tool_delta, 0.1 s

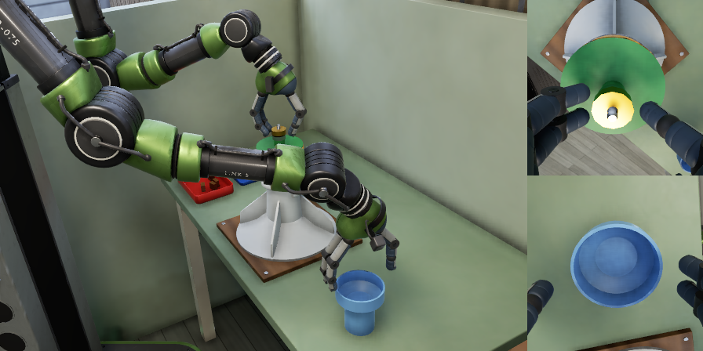R 128 626 764, 0 100 0, -95 0 -30, 105, tips 0 -62 145, 12 60 147, -12 60 147. L -3 468 1086, 0 100 0, 92 0 -39, 42, tips 0 30 145, 12 -29 147, -12 -29 147. Base. Camera 759, -4 47 88, 100 8 0

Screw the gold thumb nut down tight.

R500500500500500500501t500500501i500500500m500500500 L500500500500500500490t500493501i500509500m500508500 B500500500
